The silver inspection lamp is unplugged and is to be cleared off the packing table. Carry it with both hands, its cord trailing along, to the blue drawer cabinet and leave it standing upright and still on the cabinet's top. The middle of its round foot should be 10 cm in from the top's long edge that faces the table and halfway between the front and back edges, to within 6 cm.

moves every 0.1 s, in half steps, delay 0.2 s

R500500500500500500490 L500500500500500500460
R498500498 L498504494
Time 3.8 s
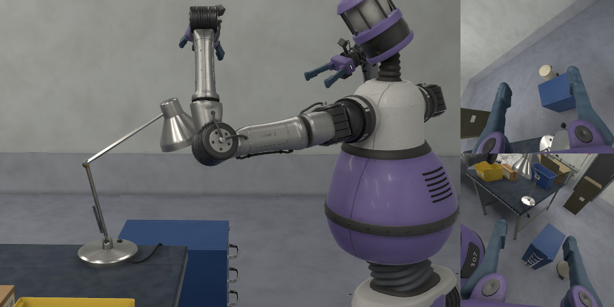C515 R569570739418542462455492589100e641607805 L479540686493542591595530493100e491589602

R492500494 L496508482500498500500
R488500490 L495518462498494498500e519512468
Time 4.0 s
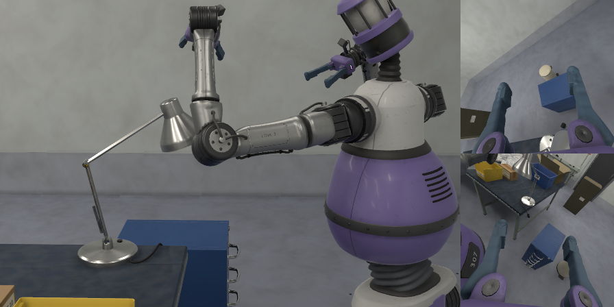C515 R569570739418542462455492589091e640607805 L479540686493542591595530493092e491590602

R484500486 L493526442498490496500e516534476
R478500482500498498500 L491536426498488496500e514554488
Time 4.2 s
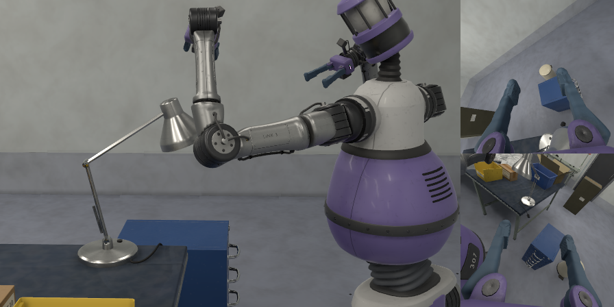C515 R567570738418542462455492589090e639606805 L479542682491542590595530495060e493591598

R472498478 L489544414496488496500e510566502
R465498469498498498500 L488548408496488494500e512564504
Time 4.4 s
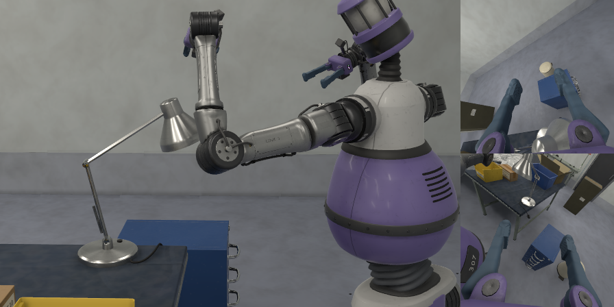C515 R564569735418543461454492588090e636606805 L477547672487543589596528501060e495597597

R459498465498498498500 L486550408496486494500e522554488
R457498463500498498500 L483552410496484494500e530548479
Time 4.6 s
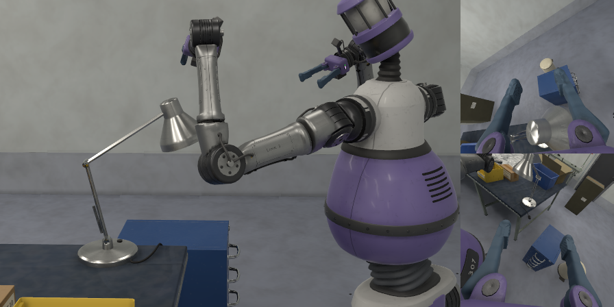C515 R561569733419543461453493588090e631604803 L476551664485543589596526504060e496605598

R457498463500498498500 L485554412496486494500e534546475
R457498463498498498500 L483558416496486494500e538544473
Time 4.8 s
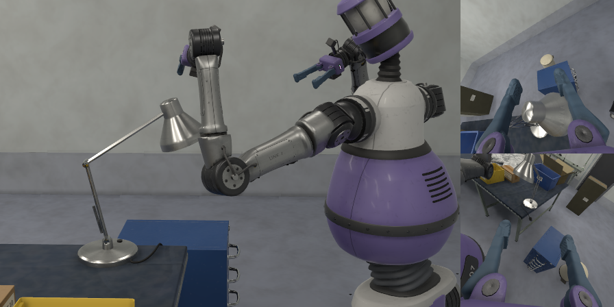C515 R555569727420544460452493588090e625602801 L474558651479545587597524511060e499610595

R457498461498498498500 L479562418494486492500e542542471
R457498461 L477568422494484492500e551542467
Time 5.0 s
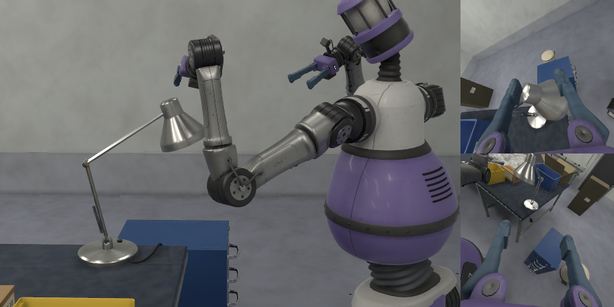C515 R551569725420544459452494587090e620601799 L473563645477546586596522514060e503616593

R457498463500500498500 L475572430496484492500e557542465
R457498463498498496500 L473578438496484492500e563540465
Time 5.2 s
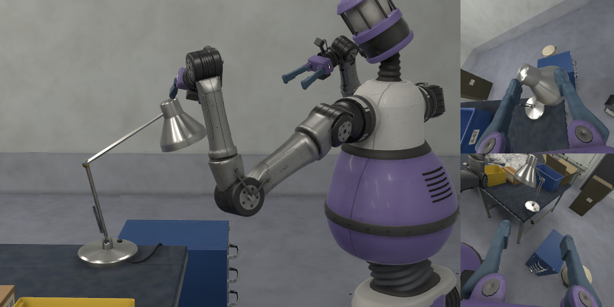C515 R547569720421545458451495587090e615599796 L470570636473548584596520520060e509620589

R457500463 L469582443496484492500e571534461
R457500463500498498500 L465586451496482492500e575526459
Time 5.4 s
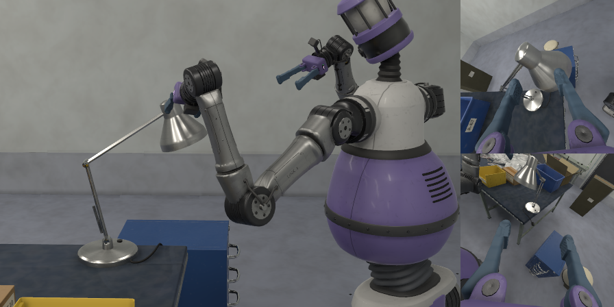C515 R540569715422546457450497587090e610597793 L467581627469550581595516527060e516625585

R457498463 L463588461496482492500e573520463
R457498463498498498500 L460590471496482492500e556522481
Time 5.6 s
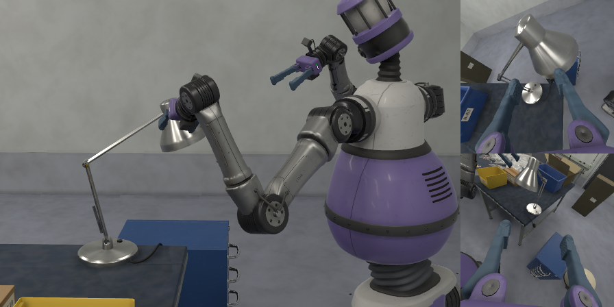C515 R537569712423547457450497587090e606596790 L464588623466551579594514531060e524628581

R457498463 L456592481496482492500e540528499
R455498463498498498500 L454594491496484492500
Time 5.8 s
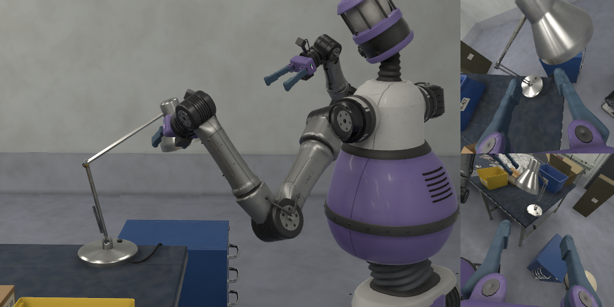C515 R531568707424547456449498586090e602594787 L458600619462554575591511539060e531631578

R455498463 L452592499498484492500
R457498463500498498500 L450590509498482492500
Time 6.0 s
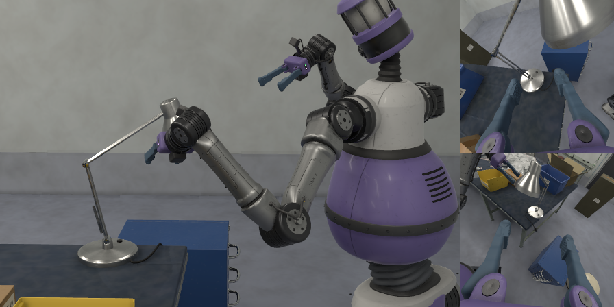C515 R527568704424547455449499586090e598593783 L454608619460556573590510543060e534634579

R457498463498498498500 L450588515498482494500
R457498463498498498500 L450586523498484494500
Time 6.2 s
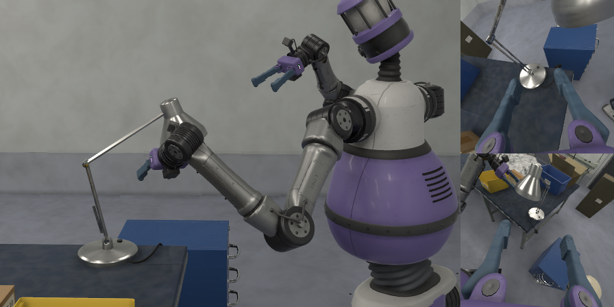C515 R522568699425548455448499585090e594591779 L449618619457557570587507548060e535636580

R457498463 L448584529498484494500
R457498463498498498500 L447580533498484494500
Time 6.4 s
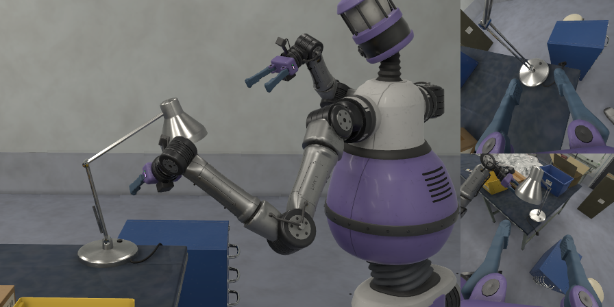C515 R517568695426549454447500585090e591589775 L443628622454559567584505554060e536638582

R457500463 L445578537498486494500
R461498465498498498500e482470474 L445576541498486494500
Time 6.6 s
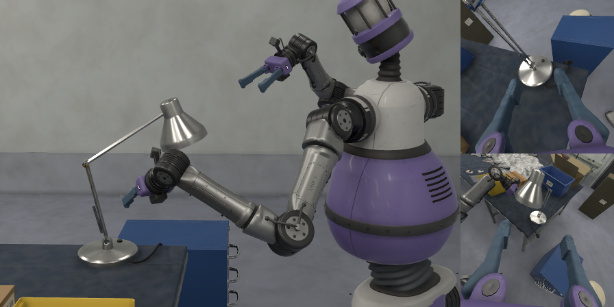C515 R512568691427549453447501585090e588588771 L437637625452561563581504558060e535640584

R465498469e490458484 L445574545498486496500e473514532
R472498478e496462490 L449566545500488496500
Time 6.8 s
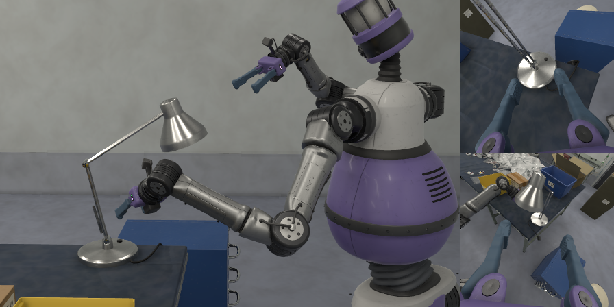C515 R506567686428550452446502584090e586585768 L430648631450563560577502563060e533640586

R478500484500500500500e496472490 L453560543500490496500
R484498488e496480490 L463544533500492498500
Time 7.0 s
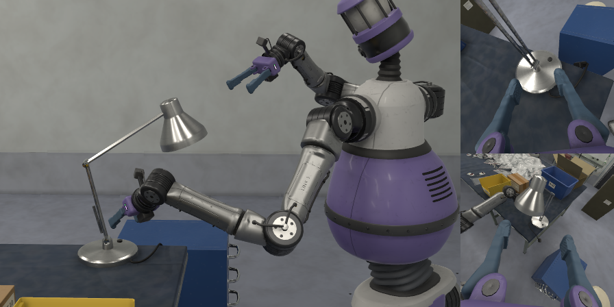C515 R504568684428550452446502584090e586580766 L426654635449563558575501566060e529642590

R490500490500498500500e498484494 L476526524500494500500
R494500494e500488498 L488512514
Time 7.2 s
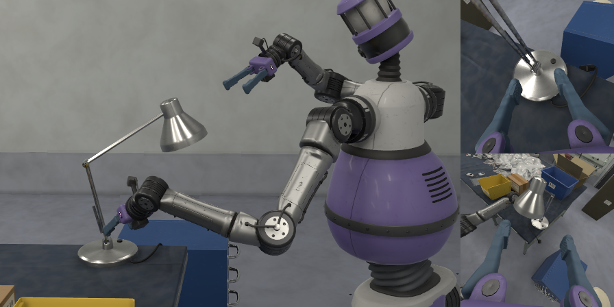C515 R502567683428550452446502584090e585578765 L421660638448564556573500568060e527642593

L494502504
hold
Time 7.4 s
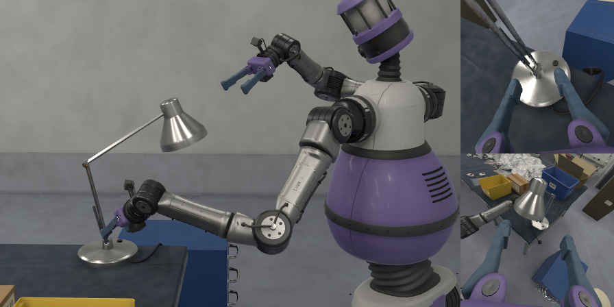C515 R501567682428550452445502584090e585577765 L420661640447564556573500569060e526643594

R500500500
hold
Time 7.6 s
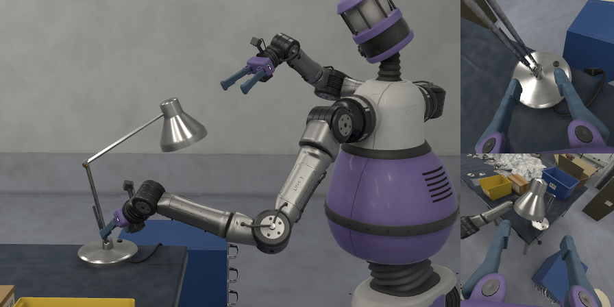C515 R501567682428550452445502584090e585576765 L420661640447564556573500569060e526643594

hold
L496504504
L492512510500500498500
L482522518
